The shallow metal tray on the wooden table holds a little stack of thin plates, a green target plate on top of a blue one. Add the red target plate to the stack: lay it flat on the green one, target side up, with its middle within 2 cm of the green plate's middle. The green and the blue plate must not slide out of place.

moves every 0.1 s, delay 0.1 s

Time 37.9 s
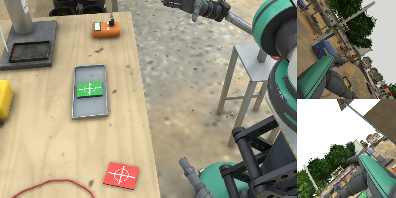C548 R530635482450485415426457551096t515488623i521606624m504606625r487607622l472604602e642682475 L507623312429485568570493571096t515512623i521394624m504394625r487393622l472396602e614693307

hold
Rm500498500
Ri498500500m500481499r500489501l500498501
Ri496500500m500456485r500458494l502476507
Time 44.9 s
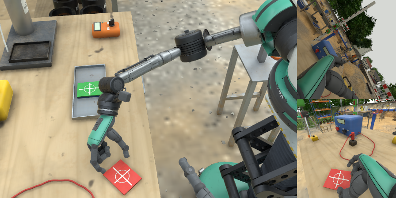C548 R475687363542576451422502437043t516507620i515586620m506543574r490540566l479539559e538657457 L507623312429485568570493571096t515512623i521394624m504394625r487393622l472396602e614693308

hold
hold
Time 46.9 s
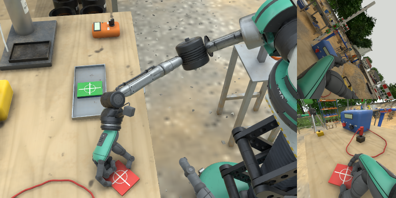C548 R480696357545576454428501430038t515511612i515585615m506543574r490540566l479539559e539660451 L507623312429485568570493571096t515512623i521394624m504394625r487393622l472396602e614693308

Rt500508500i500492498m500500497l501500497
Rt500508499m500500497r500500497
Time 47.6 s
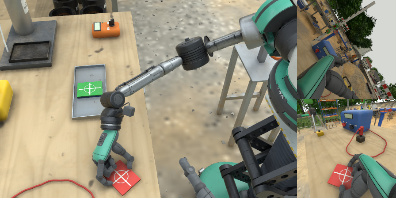C548 R480696357546576454428501430038t516510614i515584614m506544567r490540560l479540554e539660451 L507623312429485568570493571096t515512623i521394624m504394625r487393622l472396602e614693308

R500484502500501500500
R499481504500503500500m500500497r500501498l500501498
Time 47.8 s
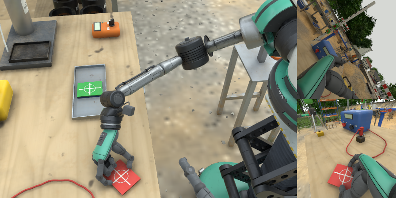C548 R480694357546576454428502430038t516510614i515584614m506544566r490540559l478540553e538660452 L507623312429485568570493571096t515512623i521394624m504394625r487393622l472396602e614693308

R497478510500508500500e499493521
R496479514500512500500
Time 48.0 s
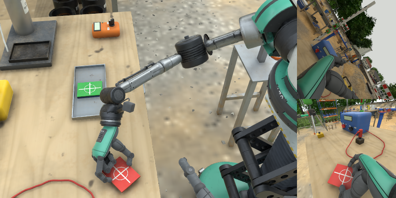C548 R479690358545576453426502432038t516510614i515584614m506544564r490541558l478541552e538658455 L507623312429485568570493571096t515512623i521394624m504394625r487393622l472396602e614693308

R498486511500510500500m500501499r500501499l500501499
hold
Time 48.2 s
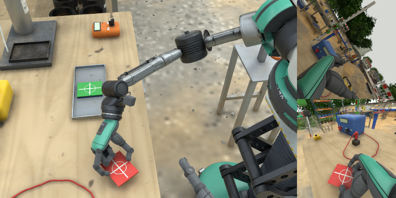C548 R478686361540576449420502440038t516510614i515584614m506544563r490541557l478541552e538657460 L507623312429485568570493571096t515512623i521394624m504394625r487393622l472396602e614693308

hold
R500500499r499502499
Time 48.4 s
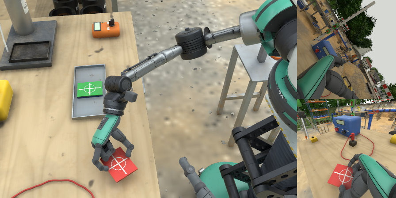C548 R478685362539576449419502441039t516510614i515584614m506544563r490542556l478542551e539657460 L507623312429485568570493571096t515512623i521394624m504394625r487393622l472396602e614693308

R499499501
R497498509500506500500
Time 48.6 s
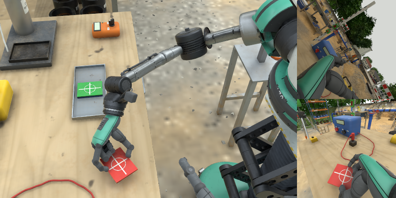C548 R478685362539576449419502441039t516510614i515584614m506545563r490542556l478542551e538657460 L507623312429485568570493571096t515512623i521394624m504394625r487393622l472396602e614693308

R495498518500513500500
R494498524500517500500
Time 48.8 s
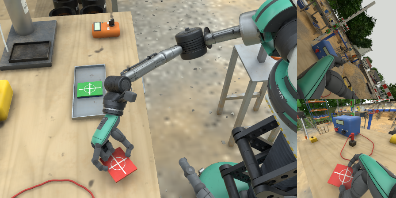C548 R477685364536576447416502445039t516510614i515584614m506545563r490543556l478542551e540658464 L507623312429485568570493571096t515512623i521394624m504394625r487393622l472396602e614693308

R493497526500519500500
R492497527500520500500
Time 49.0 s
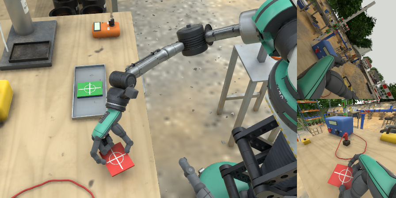C548 R476684369529576443410502456039t516510614i515584614m506545563r489543556l478542551e541658470 L507623312429485568570493571096t515512623i521394624m504394625r487393622l472396602e614693308

R492498527500520500500
R491498527500520500500
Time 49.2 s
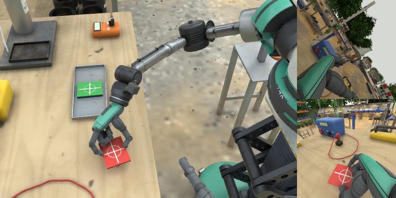C548 R474684374521577439405502470039t516510614i515584614m506545563r489543556l478542551e544658475 L507623312429485568570493571096t515512623i521394624m504394625r487393622l472396602e614693308

R491498527500520500500
R492499526500521500500e509499517
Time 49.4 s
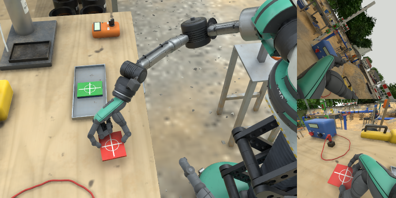C548 R471683380512577437401502483039t516510614i515584614m506545563r489543556l478542551e546658479 L507623312429485568570493571096t515512623i521394624m504394625r487393622l472396602e614693308

R492499526500521500500
R492498526500520500500
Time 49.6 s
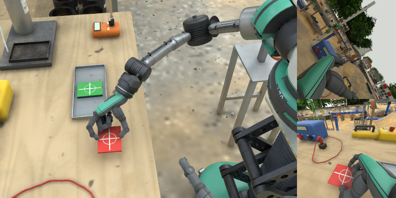C548 R470683385502577436400501498039t516510614i515584614m506545563r489543556l478542551e548658483 L507623312429485568570493571096t515512623i521394624m504394625r487393622l472396602e614693308

R491498526500520499500
R491498526500520499500
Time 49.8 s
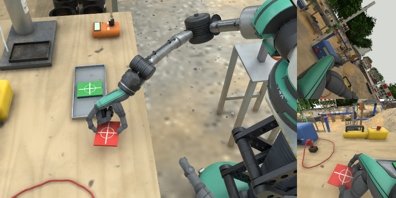C548 R467683392491577436401502516039t516510614i515584614m506545563r489543556l478542551e549658484 L507623312429485568570493571096t515512623i521394624m504394625r487393622l472396602e614693308

R491499525500520500500
R492499525501520500500
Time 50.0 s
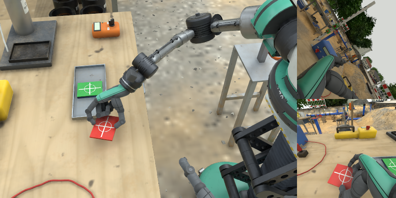C548 R466683396485577438403502526039t516510614i515584614m506545563r489543556l478542551e551659485 L507623312429485568570493571096t515512623i521394624m504394625r487393622l472396602e614693308

R492499525501521500500e501501502
R491499525501521500500e500500501
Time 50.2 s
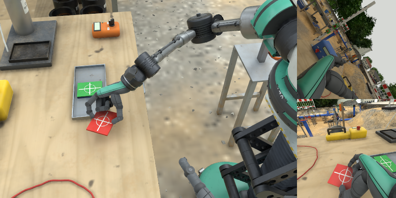C548 R464683401476577441408502539039t516510614i515584614m506545563r489543556l478542551e551660486 L507623312429485568570493571096t515512623i521394624m504394625r487393622l472396602e614693308

R490499525500520500500
R491499525500520500500
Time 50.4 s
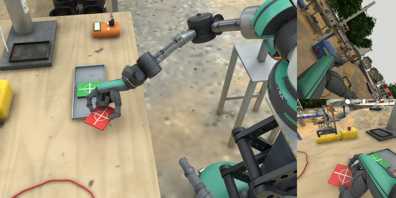C548 R462683407468577445415502553039t516510614i515584614m506545563r489543556l478542551e551660486 L507623312429485568570493571096t515512623i521394624m504394625r487393622l472396602e614693307

R492500525500520500500
R491499525501521500500
